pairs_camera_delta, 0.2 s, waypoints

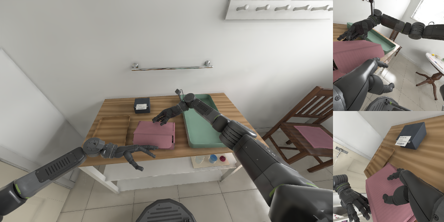R -35 71 651, -53 76 -37, -65 -8 75, 76, tips 15 33 124, 24 98 126, 4 150 106, -18 142 101, -39 123 85. L -102 241 492, 65 75 -10, -65 48 -59, 80, tips 15 -33 124, 21 -106 124, 4 -150 106, -17 -141 101, -38 -123 85. Base. Head -5 42. Camera 633, 0 -73 -69

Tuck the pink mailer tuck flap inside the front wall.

R: position x=+0 y=+0 z=+0 rotation rx=-0.2 ry=-0.1 rz=-0.1 grip=+1 index index_x=+0 index_y=+1 index_z=+0 middle middle_x=+0 middle_y=-1 middle_z=+0 ring ring_x=-1 ring_y=+4 ring_z=-5 little little_x=-1 little_y=+0 little_z=+0 | L: position x=+0 y=-12 z=+5 rotation rx=-0.1 ry=+0.0 rz=+0.0 index index_x=+0 index_y=-1 index_z=+0 middle middle_x=+0 middle_y=+0 middle_z=+0 ring ring_x=-1 ring_y=-1 ring_z=+0 little little_x=+0 little_y=+1 little_z=+0 | base forward=+0 left=+0 turn_left=+0.0 | head pan=-0.1 tilt=-0.1
